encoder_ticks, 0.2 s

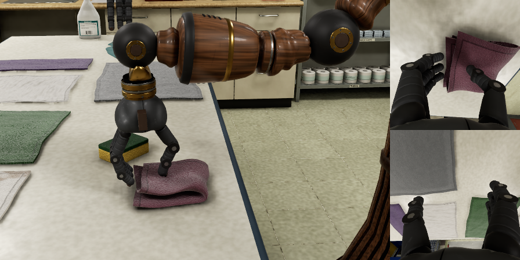R joints 53 0 61 0 -114 -90, 699 -237 234, 0 0 -100, 0 100 0, 126, tips 0 -75 145, 23 74 147, 0 74 147, -23 74 147. L joints 35 6 60 5 -96 2, 636 296 38, -2 -1 -100, -100 -9 3, 45, tips 0 32 145, 23 -30 146, 0 -30 146, -23 -30 146. Torso joints 916. Camera 606 1095 433, -7 -93 -37, -100 8 -1
2648,2048,2747,2048,749,1024,126,0,-75,145,23,74,147,0,74,147,-23,74,147,2444,2120,2730,2110,952,2070,45,0,32,145,23,-30,146,0,-30,146,-23,-30,146,916

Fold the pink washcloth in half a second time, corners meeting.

2649,2048,2746,2048,749,1024,126,0,-75,145,23,74,147,0,74,147,-23,74,147,2448,2119,2722,2109,959,2070,45,0,32,144,23,-30,146,0,-31,146,-23,-30,146,916
